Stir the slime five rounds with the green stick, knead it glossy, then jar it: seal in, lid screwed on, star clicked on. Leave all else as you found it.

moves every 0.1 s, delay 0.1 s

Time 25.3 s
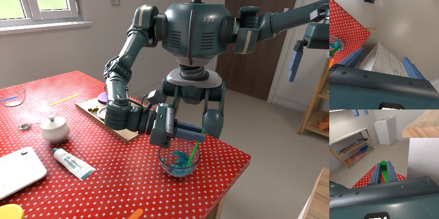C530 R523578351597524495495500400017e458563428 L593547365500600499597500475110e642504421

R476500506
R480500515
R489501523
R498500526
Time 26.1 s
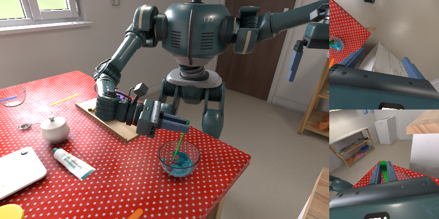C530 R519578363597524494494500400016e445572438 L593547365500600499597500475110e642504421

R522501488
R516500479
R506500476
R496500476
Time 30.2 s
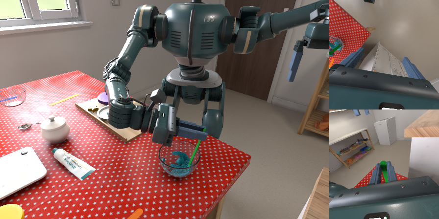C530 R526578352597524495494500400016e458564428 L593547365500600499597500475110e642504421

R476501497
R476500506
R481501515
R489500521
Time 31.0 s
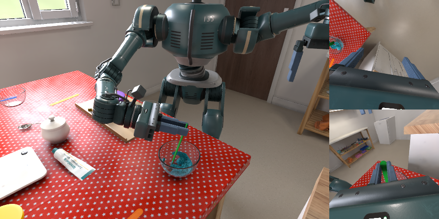C530 R517578361597524494494500400016e445571437 L593547365500600499597500475110e642504421

R523500498
R520500490
R513500482
R506500478
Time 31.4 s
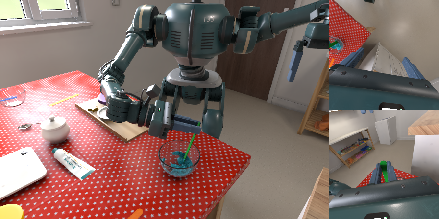C530 R526578360597524495494500400016e452570433 L593547365500600499597500475110e642504421

R496500479
R488500482
R481500489
R479500497
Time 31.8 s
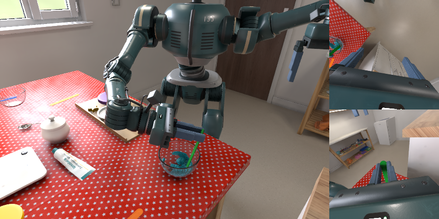C530 R523578352597524494494500400016e457564428 L593547365500600499597500475110e642504421

R479501506
R483501513
R491500518
R499500521
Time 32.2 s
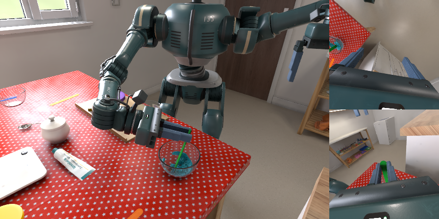C530 R515578355597524494494500400016e449567433 L593547365500600499597500475110e642504421

R508500520
R514500516
R520500507
R522500499
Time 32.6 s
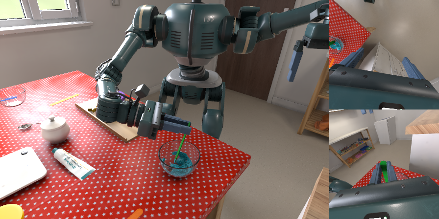C530 R519578362597524494494500400016e446572437 L593547365500600499597500475110e642504421

R520500491
R514500484
R505500479
R497500477
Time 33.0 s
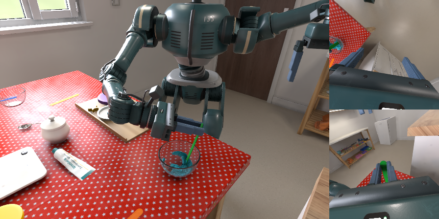C530 R526578357597524495494500400016e454568432 L593547365500600499597500475110e642504421

R488500481
R481500487
R477500496
R477500505
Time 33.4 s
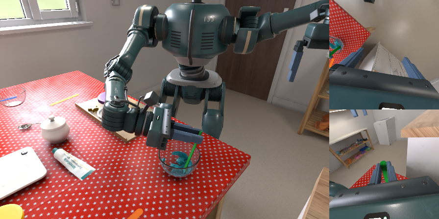C530 R521578351597524494494500400016e457563428 L593547365500600499597500475110e642504421

R481501514
R489500521
R501496522
R510491519
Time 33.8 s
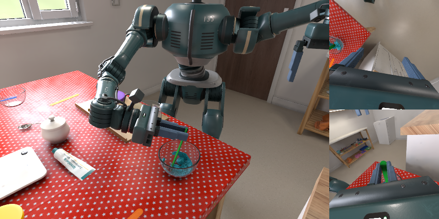C530 R514578357597524494494500400016e447569435 L593547365500600499597500475110e642504421

R516481510
R516472500
R512465492
R505466490
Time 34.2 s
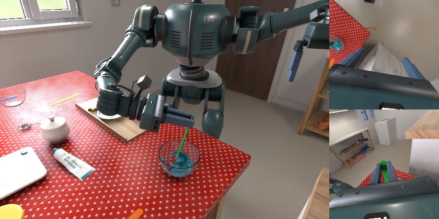C530 R520569360597524494494500400016e447566433 L593547365500600499597500475110e642504421

R499472492
R498481496
R498491499
R499497499
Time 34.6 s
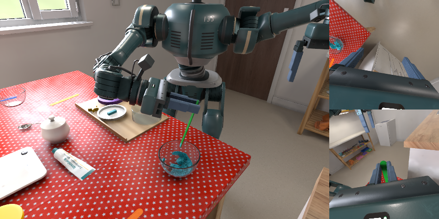C530 R521559357597524494494500400016e447561431 L593547365500600499597500475110e642504421

hold
hold
R489500508500504502500
R477500517501509504500
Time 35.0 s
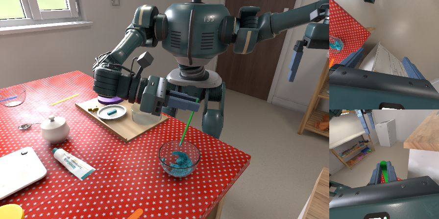C530 R520558357597524494494500400016e445562432 L593547365500600499597500475110e642504421

R465501526501514506500
R460501531502516507500
R457501533502517508500
R456500534503517508500
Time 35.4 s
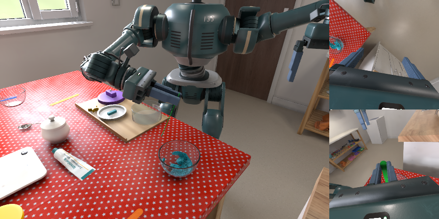C530 R505559368590534474472500404016e423563450 L593547365500600500597500475110e642504421

R456500535503517507500
R456501535504517507500
R456501535505517507500
R455500534505517507500
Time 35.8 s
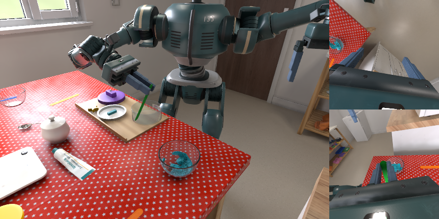C530 R486559383576545454448500414016e406556473 L593547365500600500597500475110e642504421

R455500535505517507500
R455501535506518506500
R454501535507518506500
R454500535507517506500
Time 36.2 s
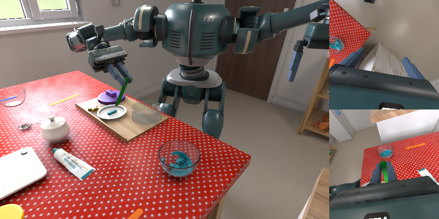C530 R467559397557556440428500431016e400542498 L593547365500600500597500475110e642504421

R454500536507517505500
R454501536507518504500
R454502537508518504500
R454503537508518504500
